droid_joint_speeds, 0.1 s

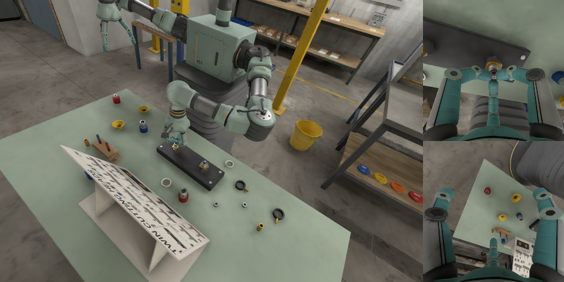R joints 123 69 -89 120 -120 143 89, 345 -350 310, 0 0 -100, 0 100 0, 142, tips 0 -82 147, 71 41 147, -71 41 147. L joints 80 35 -82 114 -136 116 -5, 444 133 81, 0 -1 -100, 72 -70 1, 8, tips 0 13 132, 10 -6 131, -10 -6 132. Torso joints 345. Base. Camera 863 527 685, -62 -34 -71, -60 79 13

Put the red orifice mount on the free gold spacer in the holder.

[0.00, 0.00, 0.00, 0.00, 0.00, 0.00, 0.00, 0.00, 0.000, 0.000, 0.000, 0.000, 0.000, 0.000, 0.000, 0.000, 0.000, -0.04, 0.00, -0.02, -0.01, -0.03, -0.04, 0.01, 1.00, 0.000, -0.011, -0.005, 0.000, 0.000, 0.000, 0.000, 0.000, 0.000, 0.000, 0.000, 0.000, 0.00]
